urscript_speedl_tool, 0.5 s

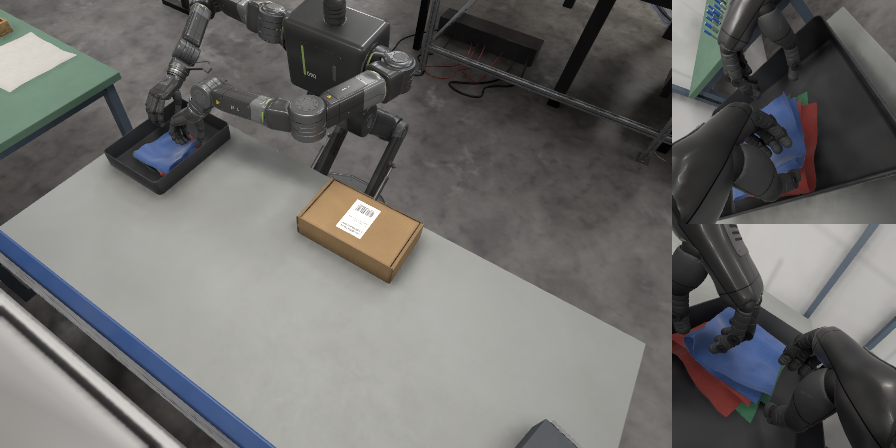R -508 976 1123, -9 90 -42, -46 -41 -78, 50, tips 15 14 124, 21 79 125, 4 80 125, -12 80 122, -28 82 109. L -419 986 1047, -1 99 -15, 91 -5 -40, 28, tips 15 -25 124, 21 -68 125, 4 -68 125, -12 -69 122, -28 -71 109. Base. Camera 1883, 2 80 59, 100 -3 0

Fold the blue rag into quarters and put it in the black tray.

speedl(in_tool([0.000, 0.000, 0.000, 0.00, 0.00, 0.00]), a=5) # right
rq_move(121) # right
set_thumb([0.000, 0.000, 0.000]) # right
set_index([0.000, 0.000, 0.000]) # right
set_middle([0.000, 0.000, 0.000]) # right
set_ring([0.000, 0.000, 0.000]) # right
set_little([0.000, 0.000, 0.000]) # right
speedl(in_tool([0.000, -0.001, 0.013, 0.00, 0.00, 0.00]), a=5) # left
rq_move(181) # left
set_thumb([0.000, 0.000, 0.000]) # left
set_index([0.000, 0.000, 0.000]) # left
set_middle([0.000, 0.000, 0.000]) # left
set_ring([0.000, 0.000, 0.000]) # left
set_little([0.000, 0.000, 0.000]) # left
set_base([0.000, 0.000, 0.000])
